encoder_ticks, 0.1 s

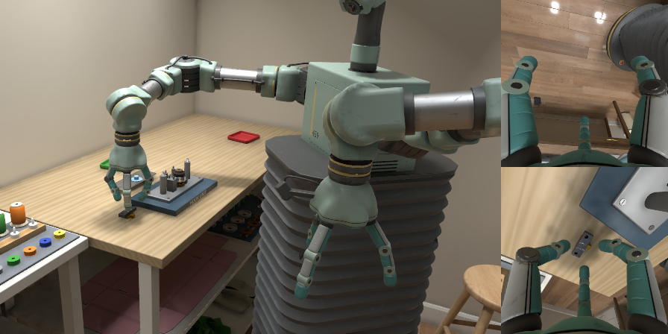R joints 92 27 -100 84 -117 96 65, 559 -142 51, 0 0 -100, -80 60 0, 50, tips 0 -33 147, 28 16 147, -28 16 147. L joints 15 112 -14 132 -100 93 -84, 281 428 175, 0 0 -100, 0 -100 0, 142, tips 0 82 147, 71 -41 147, -71 -41 147. Torso joints 303. Base. Camera 599 954 555, -29 -89 -35, -96 29 6
3094,2356,906,3008,718,3145,2787,50,0,-33,147,28,16,147,-28,16,147,2221,3324,1894,3546,912,3108,1096,142,0,82,147,71,-41,147,-71,-41,147,303,0,0,2048

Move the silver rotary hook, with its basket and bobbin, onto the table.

3162,2409,912,3097,739,3198,2781,53,0,-34,146,30,17,147,-30,17,147,2221,3324,1894,3547,912,3108,1097,142,0,82,147,71,-41,147,-71,-41,147,303,0,0,2048
